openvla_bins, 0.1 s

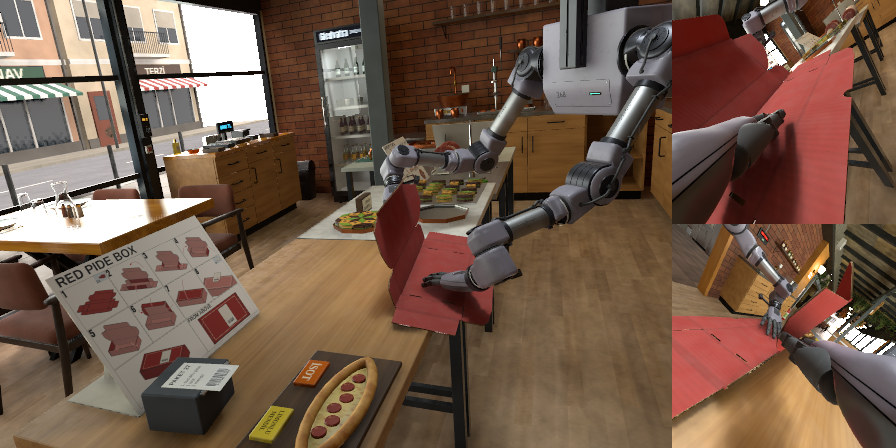R 217 3 1582, 8 100 3, -9 4 -100, 32, tips 62 101 75, 30 142 98, 5 153 102, -20 145 97, -44 122 85. L 312 213 1242, -3 87 49, 42 46 -78, 32, tips 56 -104 74, 30 -144 96, 5 -158 96, -20 -148 93, -44 -122 85. Base. Camera 1339, -11 -96 -27

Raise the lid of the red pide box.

140 125 123 136 126 126 51 128 128 128 128 128 128 128 128 128 128 128 128 128 128 128 128 128 128 128 128 128 45 128 128 128 128 128 128 128 128 128 128 128 128 128 128 128 128 128 128
